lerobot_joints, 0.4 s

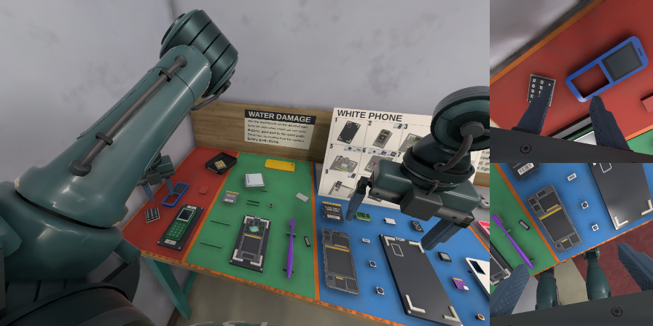R joints 97 31 -84 107 -81 97 -103, 408 -85 192, 0 0 -100, 0 -100 0, 110. L joints 117 -1 126 110 -109 -50 -35, 340 475 55, 0 0 -100, 84 -54 0, 47. Torso joints 368. Base. Head 29 37. Camera 105 42 488, 70 39 -60, 49 -87 0
{"right_j1.pos": 97.4, "right_j2.pos": 30.8, "right_j3.pos": -84.0, "right_j4.pos": 107.3, "right_j5.pos": -80.9, "right_j6.pos": 97.4, "right_j7.pos": -102.6, "right_grip.pos": 100, "left_j1.pos": 116.6, "left_j2.pos": -1.2, "left_j3.pos": 125.9, "left_j4.pos": 109.5, "left_j5.pos": -109.0, "left_j6.pos": -50.3, "left_j7.pos": -35.5, "left_grip.pos": 43, "t1.pos": 368.1, "forward.pos": 0.0, "left.pos": 0.0, "turn_left.pos": 0.0, "pan.pos": 29.1, "tilt.pos": 36.9}

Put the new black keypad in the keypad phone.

{"right_j1.pos": 97.5, "right_j2.pos": 30.8, "right_j3.pos": -84.0, "right_j4.pos": 107.3, "right_j5.pos": -80.9, "right_j6.pos": 97.4, "right_j7.pos": -102.6, "right_grip.pos": 100, "left_j1.pos": 119.7, "left_j2.pos": 2.4, "left_j3.pos": 124.8, "left_j4.pos": 116.7, "left_j5.pos": -107.0, "left_j6.pos": -47.1, "left_j7.pos": -45.6, "left_grip.pos": 43, "t1.pos": 367.3, "forward.pos": 0.0, "left.pos": 0.0, "turn_left.pos": 0.0, "pan.pos": 28.9, "tilt.pos": 36.8}
